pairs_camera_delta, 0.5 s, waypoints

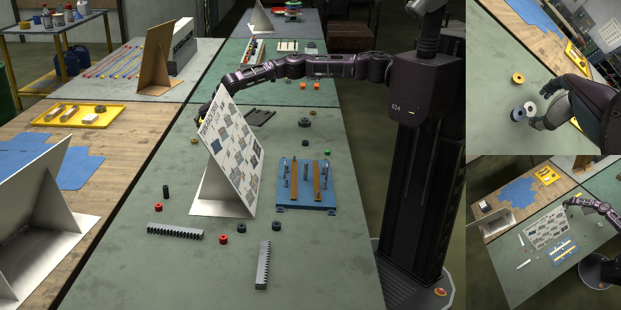R -102 -112 1720, 2 89 46, -99 -4 13, 46, tips 13 10 104, 20 69 105, 6 68 105, -9 34 56, -18 33 50. Base. Camera 739, -2 -89 -46

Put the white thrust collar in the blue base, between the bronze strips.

position x=+1 y=+22 z=+10 rotation rx=+0.4 ry=-0.1 rz=+0.2 grip=-8 thumb thumb_x=+0 thumb_y=+6 thumb_z=+0 index index_x=+0 index_y=-5 index_z=+0 middle middle_x=+0 middle_y=-5 middle_z=+0 ring ring_x=+0 ring_y=+0 ring_z=+0 little little_x=+0 little_y=+0 little_z=+0 | base forward=+0 left=+0 turn_left=+0.0
